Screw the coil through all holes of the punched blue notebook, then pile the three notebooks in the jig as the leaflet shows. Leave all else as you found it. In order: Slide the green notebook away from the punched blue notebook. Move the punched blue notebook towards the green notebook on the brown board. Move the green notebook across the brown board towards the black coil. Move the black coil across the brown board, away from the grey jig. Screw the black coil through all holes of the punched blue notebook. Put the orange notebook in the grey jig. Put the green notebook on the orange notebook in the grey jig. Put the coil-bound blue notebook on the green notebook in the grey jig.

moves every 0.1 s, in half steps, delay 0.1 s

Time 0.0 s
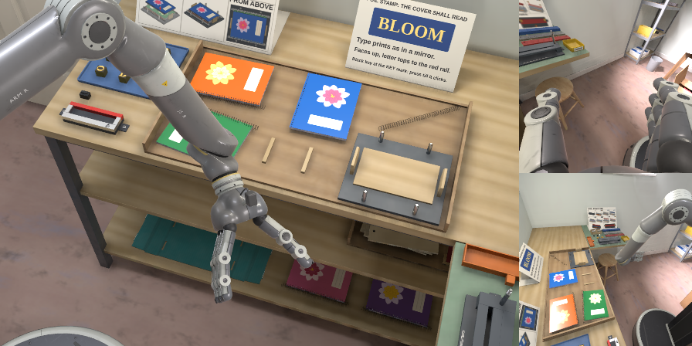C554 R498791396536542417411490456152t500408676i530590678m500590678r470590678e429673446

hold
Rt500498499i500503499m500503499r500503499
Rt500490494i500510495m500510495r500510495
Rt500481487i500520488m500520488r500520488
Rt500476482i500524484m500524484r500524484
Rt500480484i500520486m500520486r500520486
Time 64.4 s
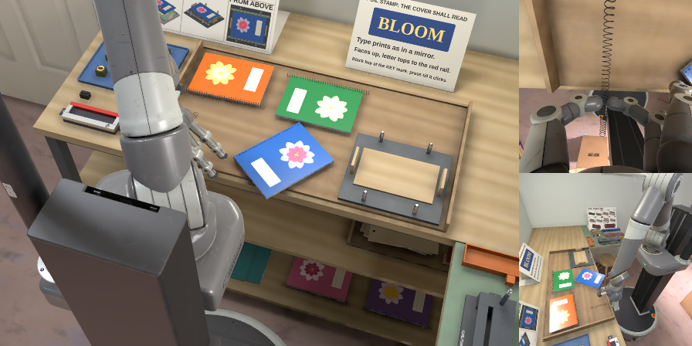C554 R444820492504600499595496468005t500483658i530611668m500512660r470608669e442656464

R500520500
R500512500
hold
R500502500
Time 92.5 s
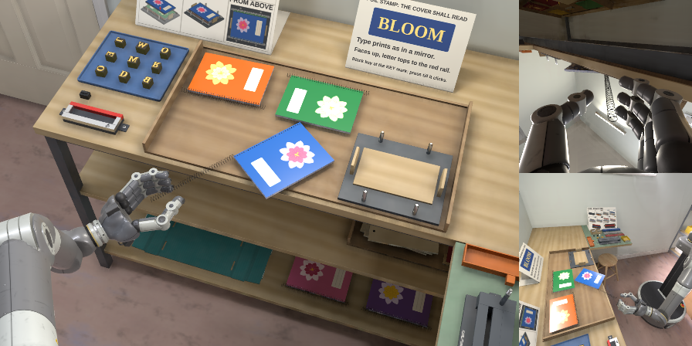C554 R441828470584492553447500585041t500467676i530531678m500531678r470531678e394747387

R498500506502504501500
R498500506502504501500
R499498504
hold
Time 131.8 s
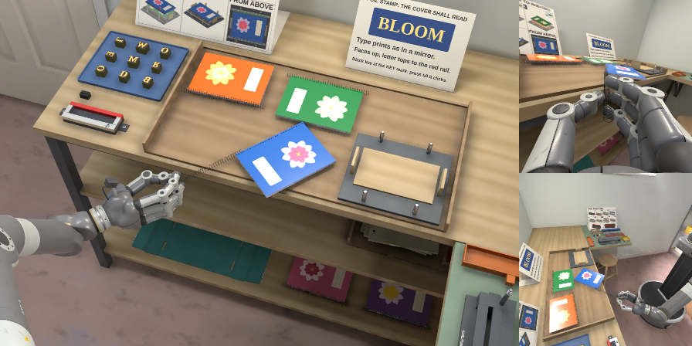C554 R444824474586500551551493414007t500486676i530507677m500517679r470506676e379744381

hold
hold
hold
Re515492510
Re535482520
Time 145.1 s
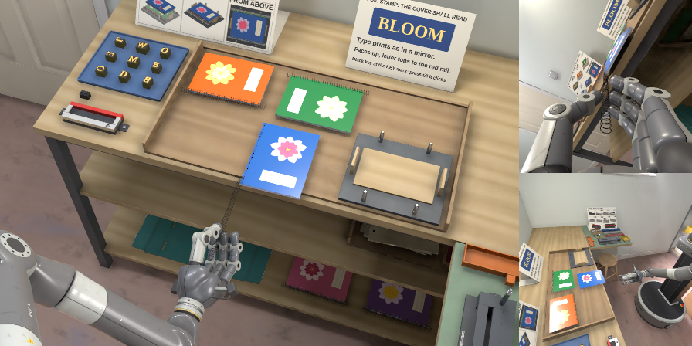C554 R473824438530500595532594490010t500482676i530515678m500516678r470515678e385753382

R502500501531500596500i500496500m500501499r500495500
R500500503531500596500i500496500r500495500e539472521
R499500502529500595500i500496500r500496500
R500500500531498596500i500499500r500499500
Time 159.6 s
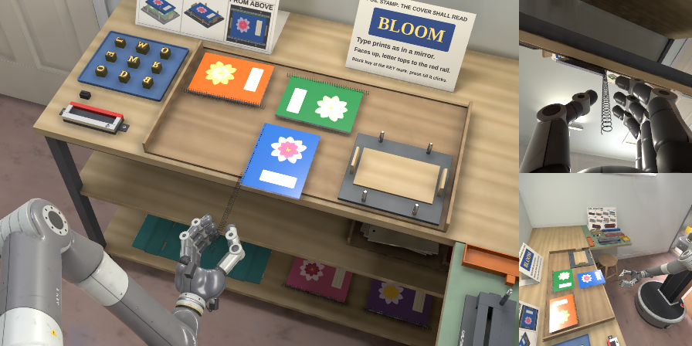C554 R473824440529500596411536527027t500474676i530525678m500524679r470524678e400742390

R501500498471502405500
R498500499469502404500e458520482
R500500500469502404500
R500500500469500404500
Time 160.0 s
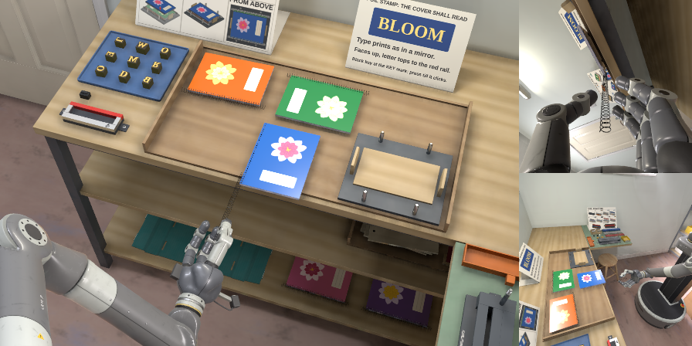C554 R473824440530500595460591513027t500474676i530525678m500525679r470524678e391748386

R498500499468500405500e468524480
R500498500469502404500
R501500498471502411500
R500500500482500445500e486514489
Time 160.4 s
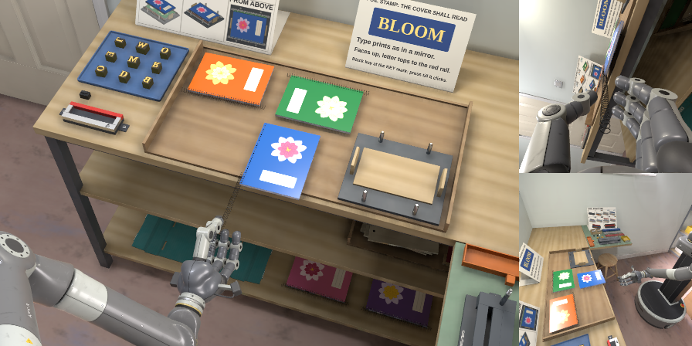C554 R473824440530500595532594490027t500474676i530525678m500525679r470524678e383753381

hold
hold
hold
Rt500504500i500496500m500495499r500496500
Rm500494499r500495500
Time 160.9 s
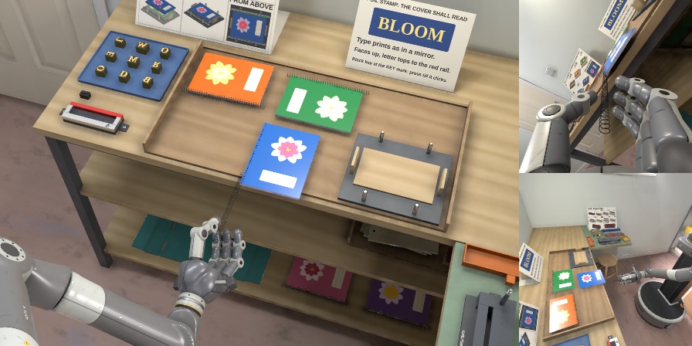C554 R473824440530500595546587485027t500474676i530525678m500524679r470524678e382755380

R500500500502500504500t500504500i500495500
R500500500504500508500t500504500i500495500m500495500r500495500
R500500500504500514500t500504500i500495500m500496500r500495500
R500500500509500527500t500504500i500495500m500496500r500495500
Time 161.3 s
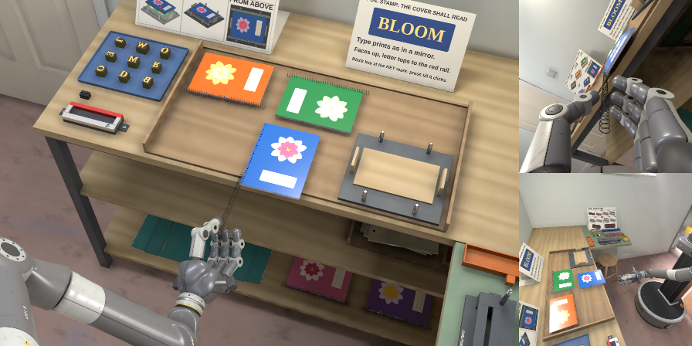C554 R473824440530500595543589486017t500478676i530520678m500519678r470520678e382755380

R500500500518500555500t500504500i500495500m500495500r500495500e519482515
R500500500527500582500t500504500i500495500r500495500
R502500501529500595500t500499500i500495500m500501500r500495500
R500500500531500596500t500499500i500495500m500501500r500495500e537474521
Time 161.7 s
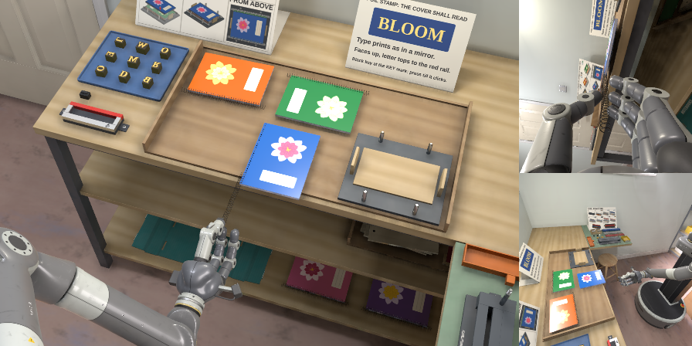C554 R473824440531500595504600499010t500481676i530514678m500515678r470514678e385752383

R502498501533500597500i500495500r500495500
R502500501531500596500t500501500i500498500m500499500r500499500
R500500500531500596500t500505498i500499499m500497499r500499499e543472519
R500500500531498596500t500509497i500498498m500495498r500498498
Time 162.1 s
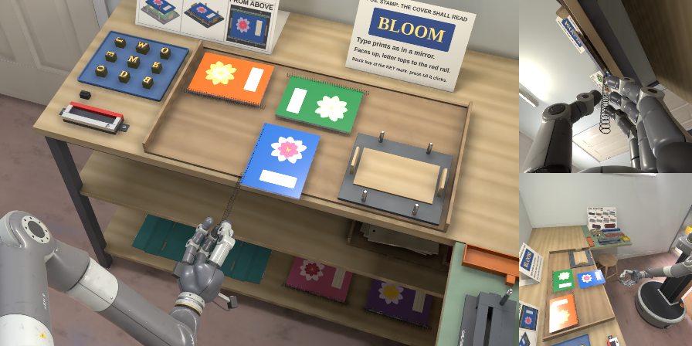C554 R473824441531500595436574521012t500481676i530509678m500516678r470509678e393746387

R502498501532498595500t500510496i500497498m500494498r500496498
R502500501531500596500m500494498e553470517
R499500502533500597500t500507498m500493498
R500500500531500599500
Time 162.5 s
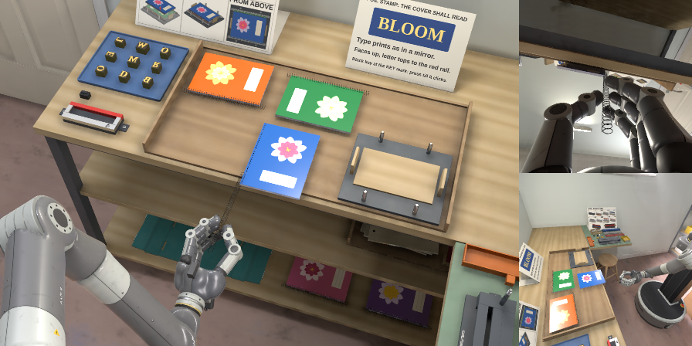C554 R473824441531500595405505531008t500484675i530507676m500516678r470506676e404739391

R502500501533498600500
R502500501533498600500i500499500m500492497e575474508
R502500501533498600500m500491497
R502498501533500600500
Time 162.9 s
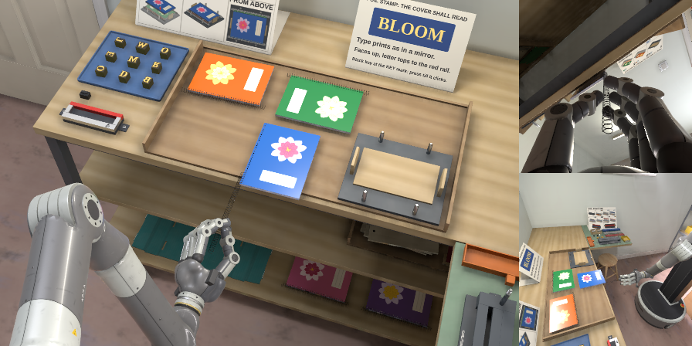C554 R473824441531500595431431522008t500485675i530506676m500516678r470505676e418733394

R502500501533500600500
R500500500534498601500
R502500501534498601500
R502500501533498600500
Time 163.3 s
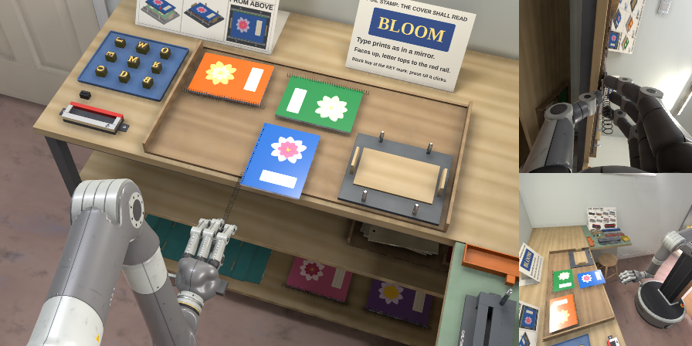C554 R473824441531500595501400499008t500485675i530505676m500516678r470505676e437728393

R500500500533498600500
R500500500533496600500e585494473
R500500500533496600500
R500502500532498602500e583504463
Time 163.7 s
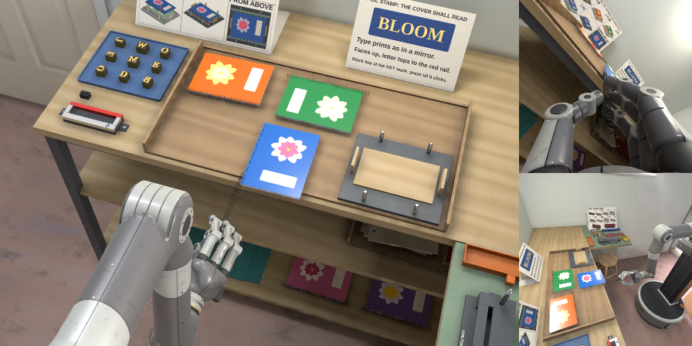C554 R473824441531500595569432477008t500485675i530505676m500516678r470505676e457726388

R500502500532498602500e577508464
R500500500533498600500
R500500500534498601500e572516455
R501502498533498600500
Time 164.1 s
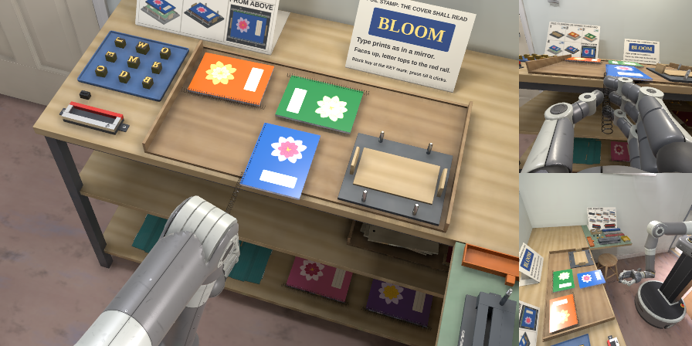C554 R473824442531500595595507469008t500485675i530505676m500516678r470505676e475728379

R500502500533498600500e561520452
R500500500533498600500
R500502500525498578500
R500502497511498537500
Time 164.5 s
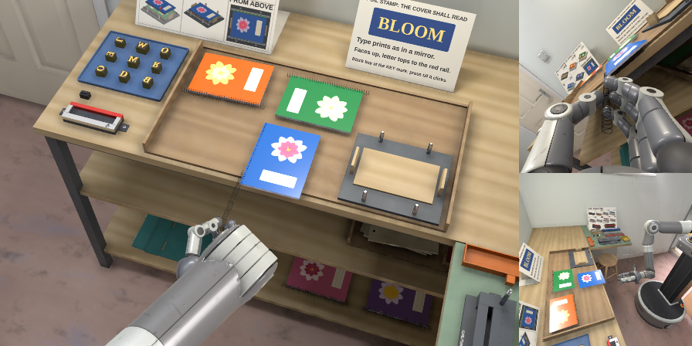C554 R473824442531500595560578480008t500485675i530505676m500516678r470505676e489733368

hold
hold
hold
R500500500
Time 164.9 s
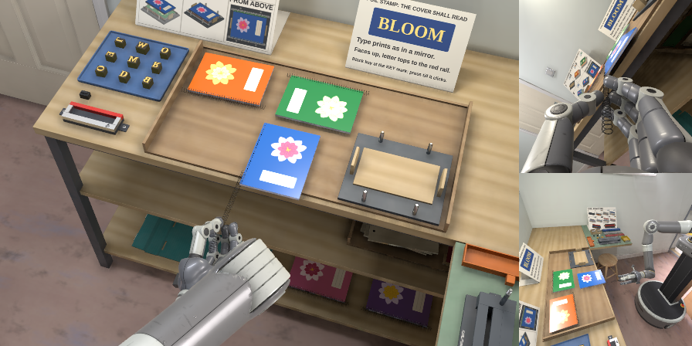C554 R473824442531500595546587485008t500485675i530505676m500516678r470505676e493734365

Rt500505498m500493498
Rt500502499m500498499
R500500500500500497500t500499500i500501500m500501500r500501500e502504497
R500500500498500496500t500498500i500503500m500502500r500503500e507508491
R500500500498500493500t500496500i500504500m500503500r500504500e509510489
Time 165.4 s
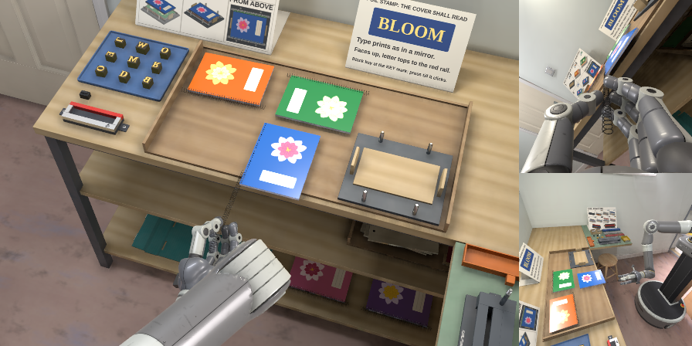C554 R473824442531500595547587484010t500484675i530506676m500518679r470505676e493735365

R500500500496500486500t500495500i500505500m500504500r500505500e507508491
R500500500491500473500t500489500i500515501m500509499r500515501e502504497
R501500498482498442500i500514502m500505500r500515502
R500500500472498414500t500494501i500512502m500503500
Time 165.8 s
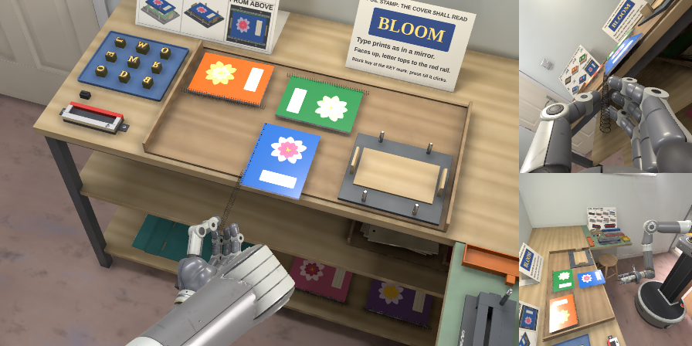C554 R473824442531500595562576480022t500477675i530515676m500523678r470515676e494736363

R499500502469500401500i500506501r500506501e444472555
R499500502467502400500
R499500502467502400500i500502500r500502500e432476553
R500500500468502398500
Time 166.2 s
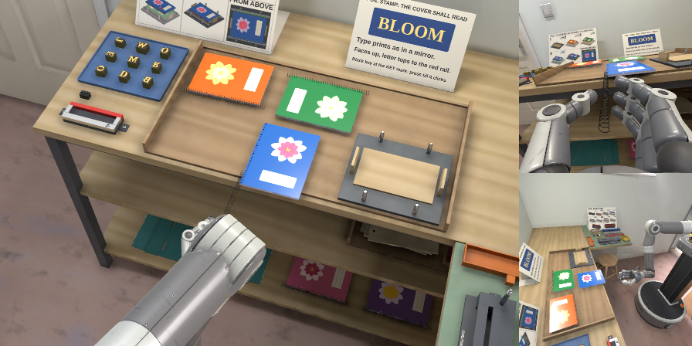C554 R473824442530500595595507470028t500473676i530524678m500525678r470523678e483730374

R500500500468502398500e427486547
R502500501467502400500
R499500502467502400500
R500500500467502400500e415496537
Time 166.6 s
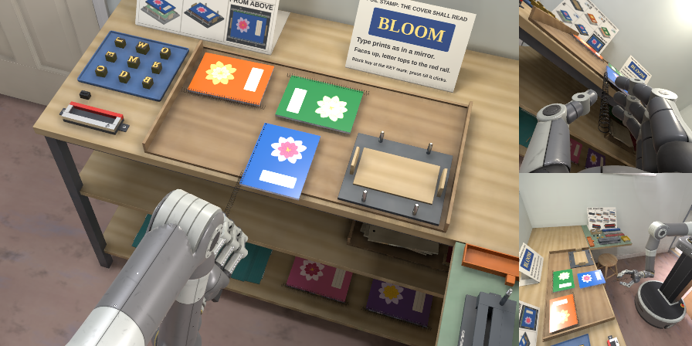C554 R473824442530500595570432478028t500473676i530524678m500525678r470525678e467727384

R500500500467502400500
R500500500468502398500
R500502500467502400500e405512524
R500502500467502400500
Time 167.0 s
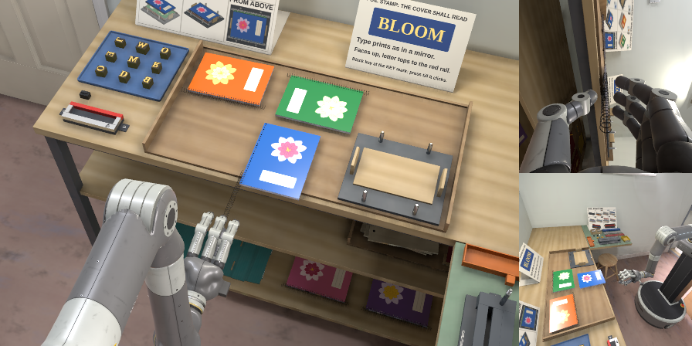C554 R474824442530500596500400500028t500473676i530524678m500525678r470525678e449727391

R497500500467502400500
R500500500468502398500
R501500498468502398500
R501500498467502400500
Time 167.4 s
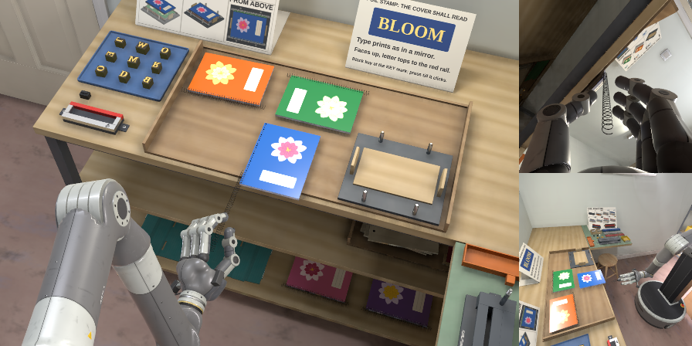C554 R474824442529500596430432521028t500473676i530525678m500525678r470525678e428731394

R498500499467502400500
R498500499467502400500
R500502500467502400500
R500502500470502400500e442528487
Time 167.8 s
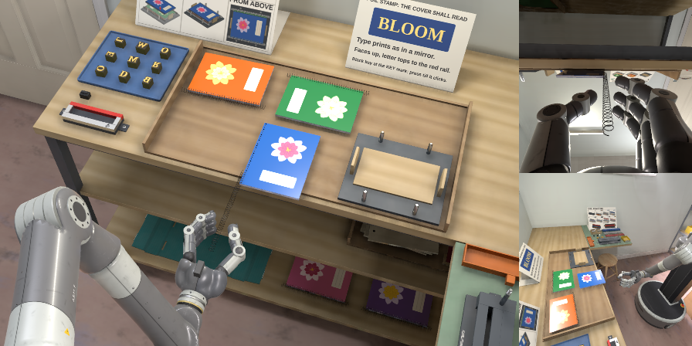C554 R474824442529501596405507529028t500473676i530525678m500525678r470525678e410736393

R501502498469502401500
R501500498469502404500
R498500499469500404500
R498502499469500404500e458526482
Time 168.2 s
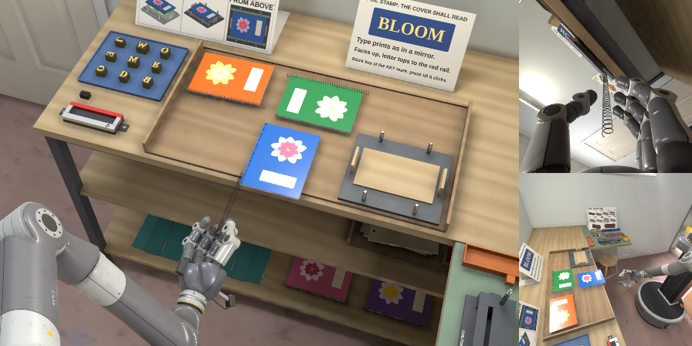C554 R474824442530500595438576519028t500473676i530525678m500525678r470525678e398743389

R501500498469502404500
R501500498471502405500
R500500500471500405500e465526480
R500500500469500404500
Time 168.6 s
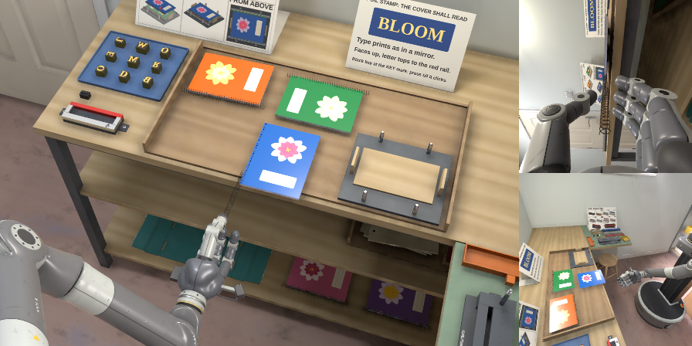C554 R474824442530500595507600498028t500473676i530525678m500525678r470525678e388750384

R500502500476502430500
R498500499491502470500
hold
hold
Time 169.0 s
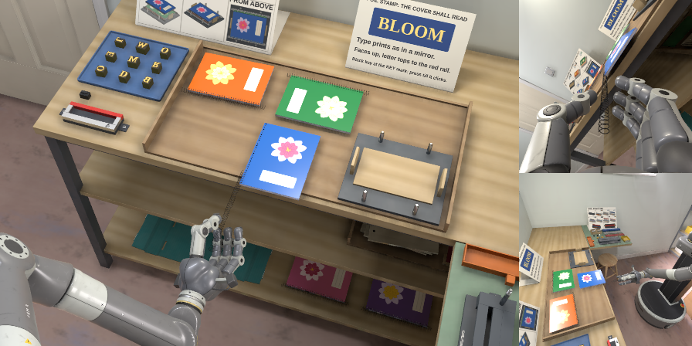C554 R474824442531500595547587485028t500473676i530525678m500525678r470525678e383754381

Rt500506499i500495500m500494499r500496500
R500500500500500503500
R500500500502500504500t500506500m500495500
R500500500502500507500t500505500i500495500m500496500r500496500
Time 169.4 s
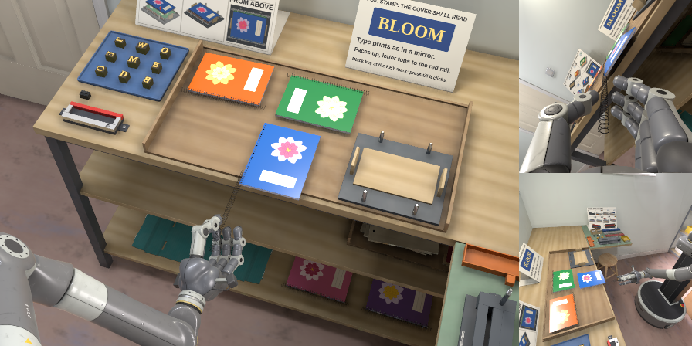C554 R474824442531500595545588485019t500477676i530521678m500520678r470522678e383754381

R500500500506500515500t500504500i500495500m500496500r500496500
R502500501509500527500t500505500m500495500r500496500e513488510
R502500501518500555500t500505500i500495500m500495500r500496500
R502498501527500582500t500505500i500495500m500496500r500496500e532474520
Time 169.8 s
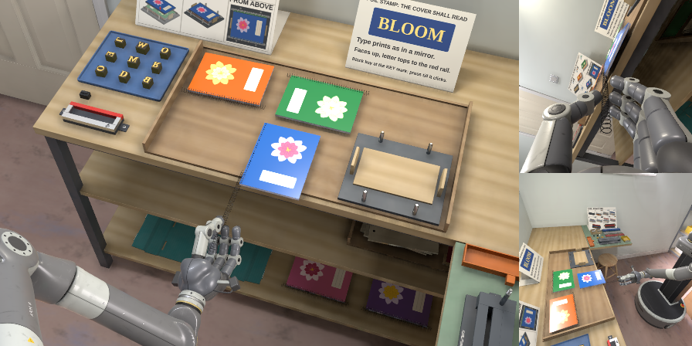C554 R474824442531500595529595490011t500482676i530516678m500516678r470518678e385753382

R500500500531498593500t500499500m500501500r500496500
R500500500531500596500i500495500r500496500e539472521
R502500501531500596500i500495500m500500499r500496500
R502498501531500596500i500495500r500496500e545468520
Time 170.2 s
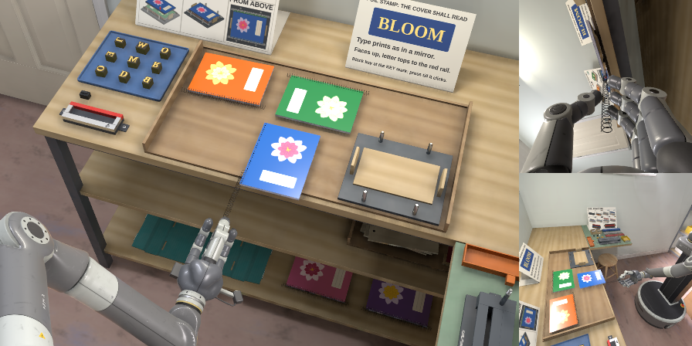C554 R474824442531500595459590513012t500482676i530511678m500517678r470513678e392747386

R500500500531498596500r500496500
R502500501533498597500r500496500
R502500501533500597500t500503499m500499500r500500499e556470516
R502500501531500599500t500507498i500498499m500497499r500499499
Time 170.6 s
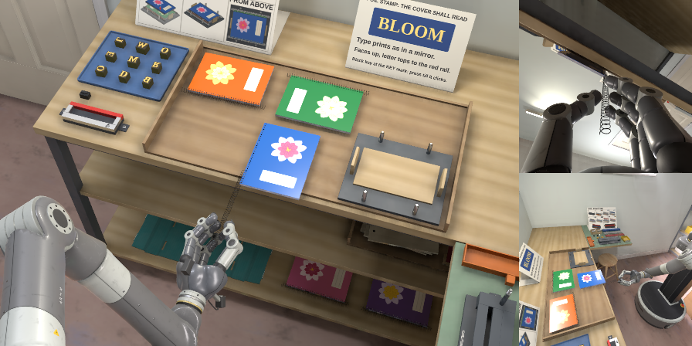C554 R474824442530500595410534529011t500481676i530507678m500516678r470509678e402741390

R502500501533498600500t500510496i500496498m500495498r500498498
R500500500533498600500t500510496i500496498r500497499
R499498502533498600500t500508497m500494498e576470507
R500500500532498602500t500506498m500493498
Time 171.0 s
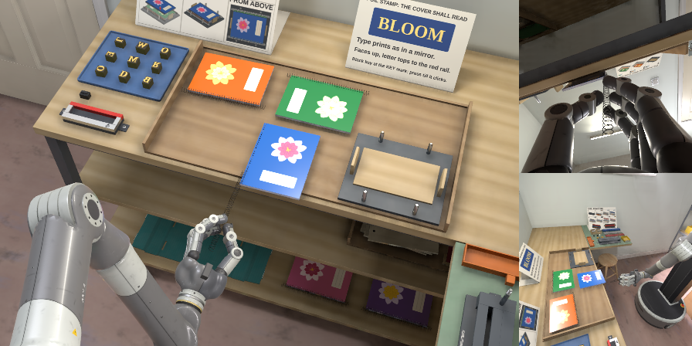C554 R474824442531500595415455527008t500485675i530503676m500517678r470507676e416734393

R502500501533498603500
R503500500533500600500i500499500m500492498
R502500501533500600500
R500500500533498600500
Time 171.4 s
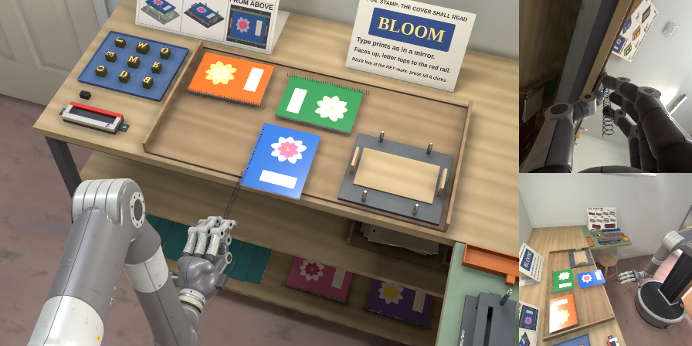C554 R474824443531500595473404509008t500485675i530503676m500517678r470506676e435729393

R502500501533498600500
R502500501533498600500
R500500500533498600500e585496470
R501502498533498603500
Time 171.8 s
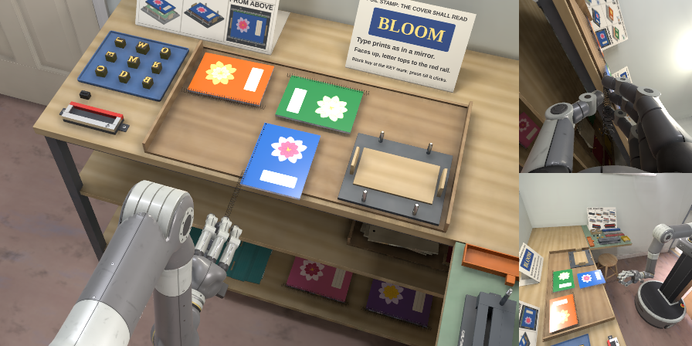C554 R474824443532500595548414484008t500485675i530502676m500517678r470506676e455726389

R500502500533496600500e579508465
R501502498533498600500
R500502500533498600500e573512456
R500500500533498600500
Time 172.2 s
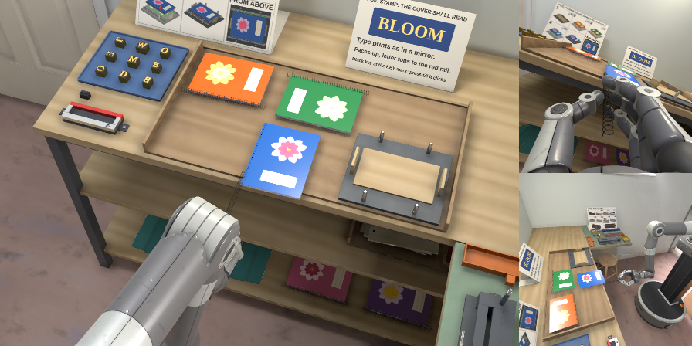C554 R474824443532500595593479469008t500485675i530502676m500517678r470506676e473728380

R500502500533498600500e564520451
R500502500534498601500
R498502499534496601500e557522448
R500502497533496600500
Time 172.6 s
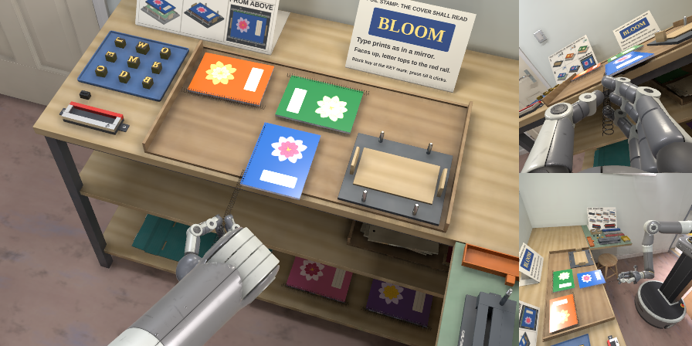C554 R474824443532500595578557474008t500485675i530502676m500517678r470506676e488733369

R498502499524498573500
R498502499509498533500
hold
hold
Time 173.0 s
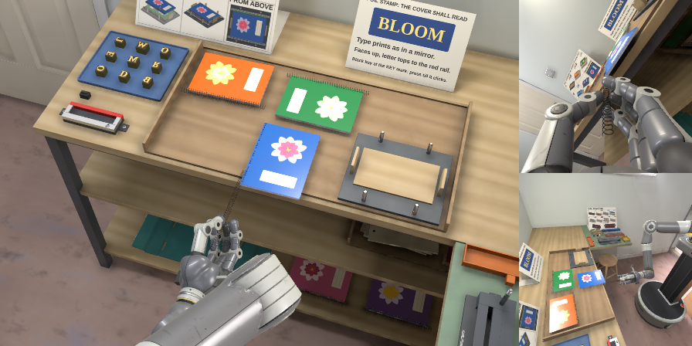C554 R474824443531500595546588485008t500485675i530502676m500517678r470506676e497737360

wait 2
R500500500t500504498m500494498
R500500500500500497500t500501500m500498500e504502495
R500500500499500494500t500499500i500501500m500501500r500501500e507506491
R501500498498500493500t500498500i500503500m500502500r500503500e507504491
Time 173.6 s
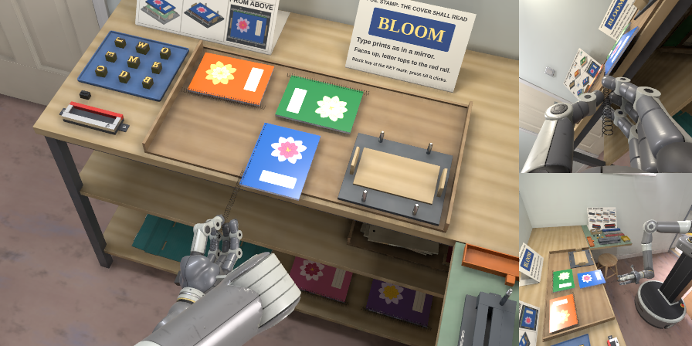C554 R474824443530500595547587485008t500485675i530502676m500517678r470506676e497737360

R500500500496500486500t500497500i500504500m500504500r500504500
R500500500491500473500t500495500i500506501m500505500r500506501
R500500500482500442500t500489500i500518501m500509500r500514501
R500500500472500414500i500518501m500505499r500514501e453474552
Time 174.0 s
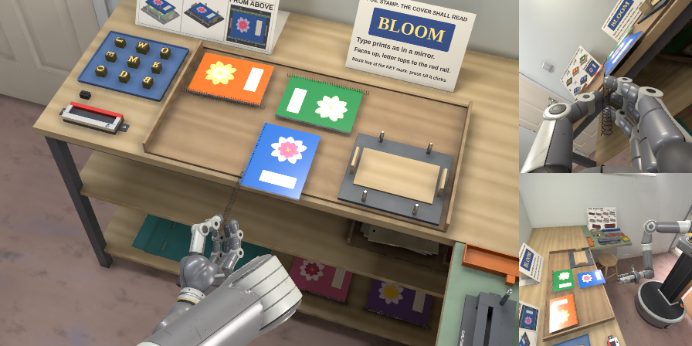C554 R474824443530500595557580482015t500482675i530506676m500520678r470510676e497737360

R500500500467500400500i500515501r500511501
R499500502466502399500t500498500m500499500r500506501e441472555
R500500500467502400500i500503501e434478555
R500500500468500398500
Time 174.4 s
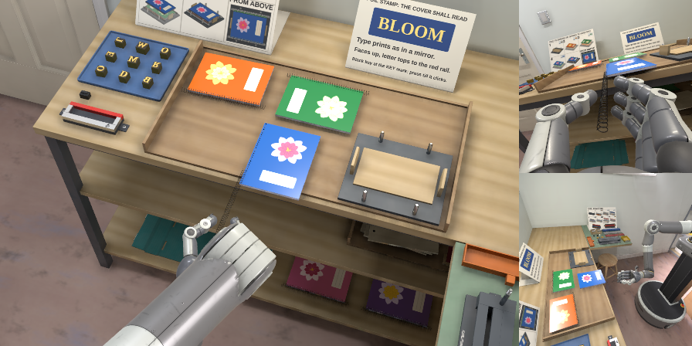C554 R474824443530500595594517470029t500473675i530523677m500525678r470523677e485731372

R499500502467502400500e429484548
R500500500467502400500
R500500500467502400500e421490542
R500500500469502401500
